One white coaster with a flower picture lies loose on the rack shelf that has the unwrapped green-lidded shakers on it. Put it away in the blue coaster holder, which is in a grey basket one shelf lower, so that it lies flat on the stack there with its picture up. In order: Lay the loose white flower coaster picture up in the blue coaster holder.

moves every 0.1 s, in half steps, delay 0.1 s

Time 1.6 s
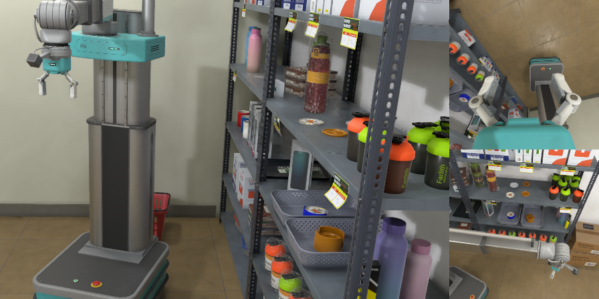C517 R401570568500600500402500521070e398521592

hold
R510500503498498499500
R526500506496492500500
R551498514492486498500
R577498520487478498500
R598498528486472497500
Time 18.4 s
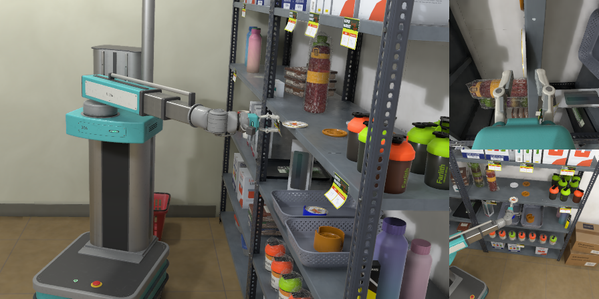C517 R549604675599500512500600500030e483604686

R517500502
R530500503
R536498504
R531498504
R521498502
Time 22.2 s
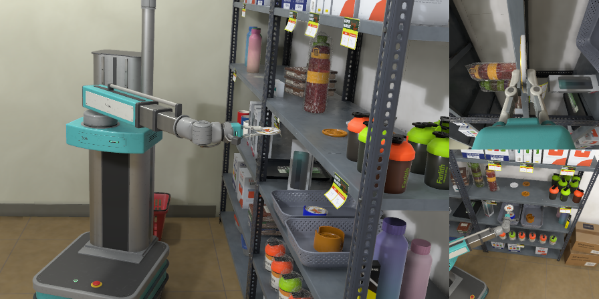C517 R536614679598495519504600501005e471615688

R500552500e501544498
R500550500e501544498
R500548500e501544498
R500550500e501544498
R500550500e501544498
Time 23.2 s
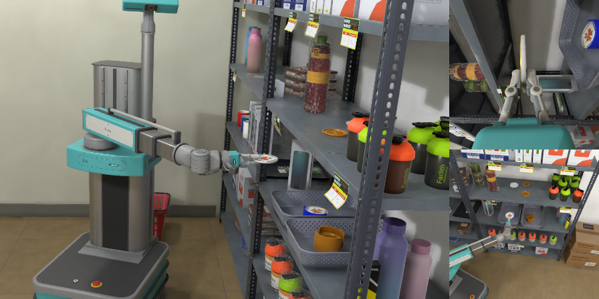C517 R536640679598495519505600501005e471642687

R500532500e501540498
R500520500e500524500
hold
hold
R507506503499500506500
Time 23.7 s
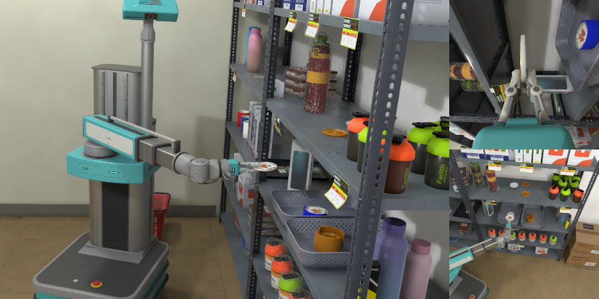C517 R536645679598494519506600501005e471648687

R517518506497500510500
R531530510496500518500
R542542514495500524500
R556550518494500530500
R567558522493500532500
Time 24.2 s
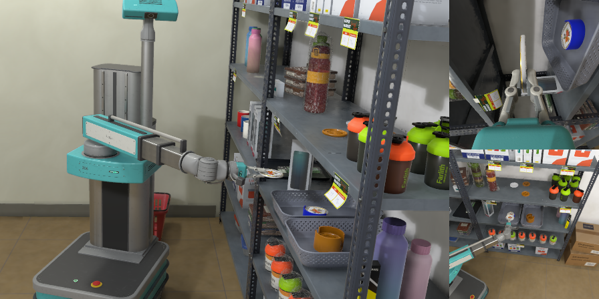C517 R544652682598509519491600498005e477647689

R573558524493500532500
R576554526494500530500
R580548528494500530500
R583542527495500529500
R583538527495500524500
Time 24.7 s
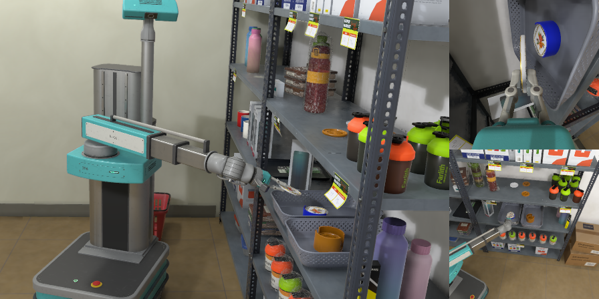C517 R565666689591538518463593492005e498648694

R583534527497502521500
R578528527496502518500
R568522524497500514500
R551516518498500508500
R533510509499500506500
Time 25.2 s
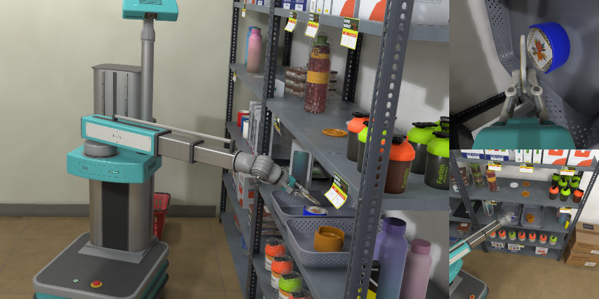C517 R585674696583553516448585490005e522647700

R515504505
R504498502
hold
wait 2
R506502501499500502500
R512506503498500504500
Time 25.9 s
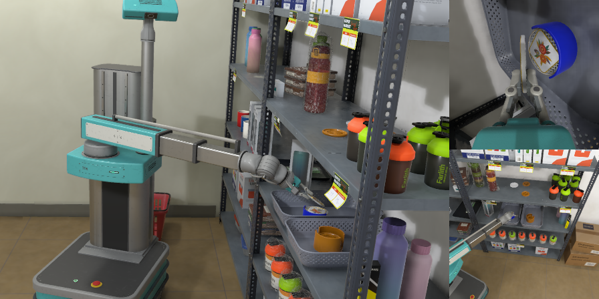C517 R588675697582555516446584490005e527648701

R518512504498500508500
R520514505499500511500
R518514504497500510500
R513510506499500506518
hold
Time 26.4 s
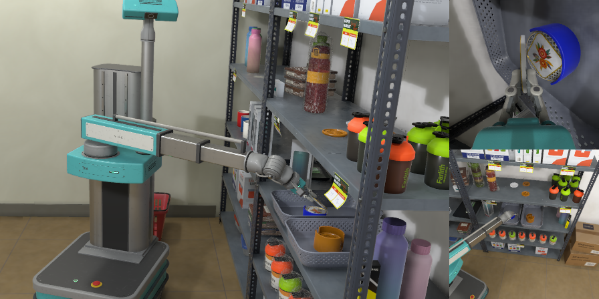C517 R593678698578561515440579488005e534648702

R502502501499500502500
hold
hold
hold
hold
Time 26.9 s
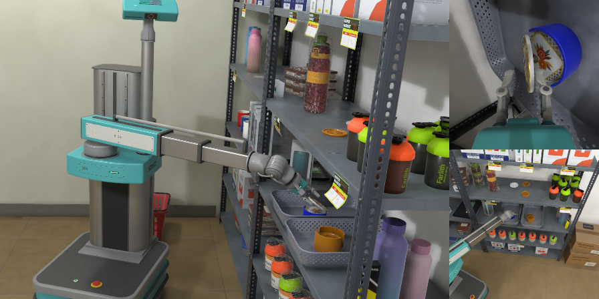C517 R594678698577562515439578488024e534648702

R496498498
R493498497
R488500497
R486502497501500503500
R485506499499500506500
R487510498498500508500
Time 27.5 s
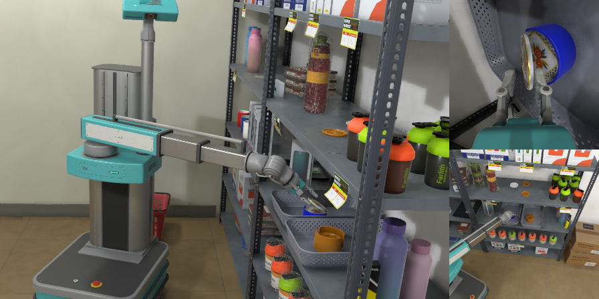C517 R591678698577562515439578488024e532648702

R492512498497500510500
R496512498497500512500
R497512501499500511500
R494510499498500508500
R490506497
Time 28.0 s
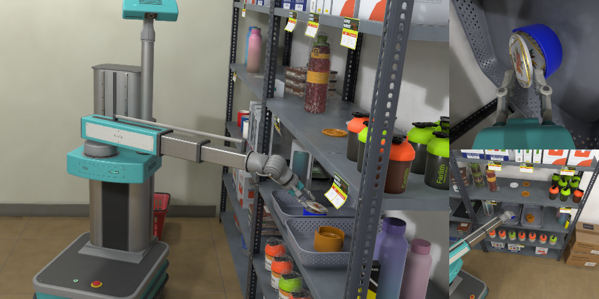C517 R589681697571569514432572487024e533648702

R486502497
R487500498502500501500
R492500498
R496500500
hold
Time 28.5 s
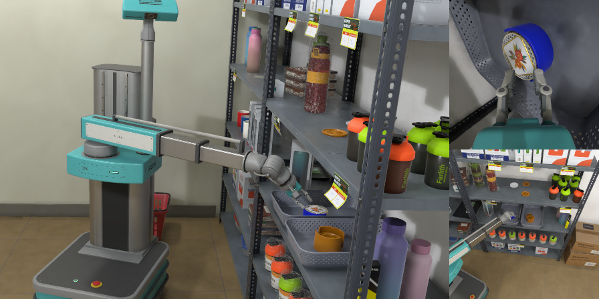C517 R586682697569571513431571487024e531648702

hold
hold
R498492495500500496500
R494484490501500489500
R486474493503500479500
R479464498505500471500
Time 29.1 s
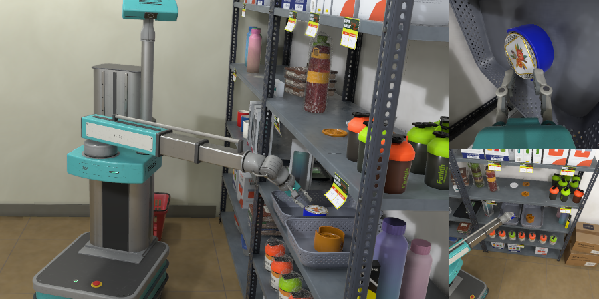C517 R586681696572568514433573487024e529647701

R472454513505502467500
R465450527506506465540
R446454538506510470540
R426462542505512476540
R412472544502512483540
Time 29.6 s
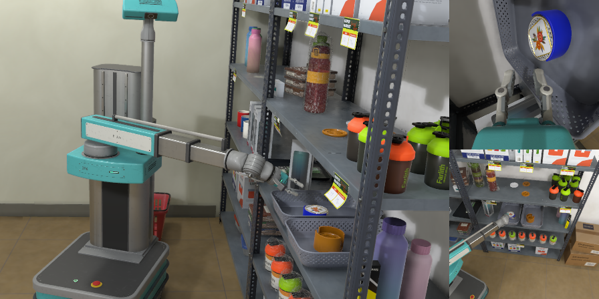C517 R574669702590543512458590494030e507648709

R406484543501512489536
R409490540500510496500
R421494535499510497500
R441498525501508498500
R461500517501504498500
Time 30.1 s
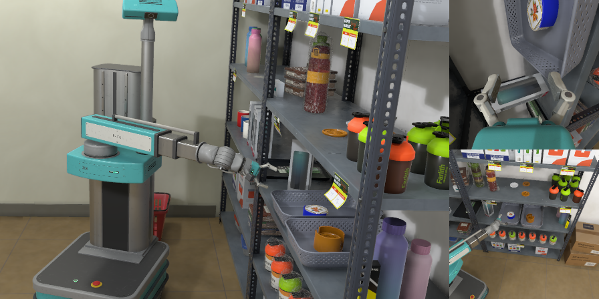C517 R553665711593536504464593498067e486647722

R481500506
R495500502
R500500500
hold
hold
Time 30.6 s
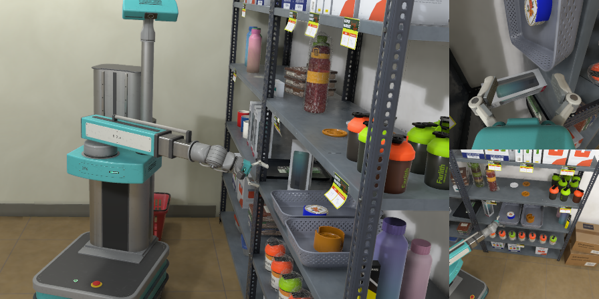C517 R547665713593535502465593499070e481648725

hold
hold
hold
hold
hold
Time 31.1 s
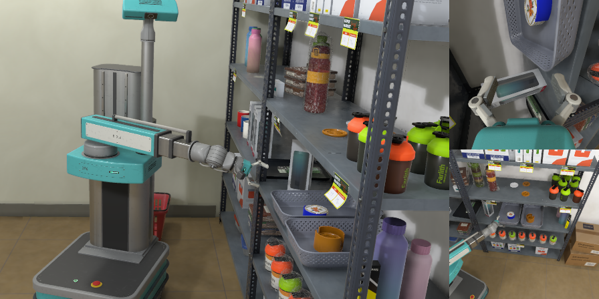C517 R547665713593536502464593499070e481648725

done
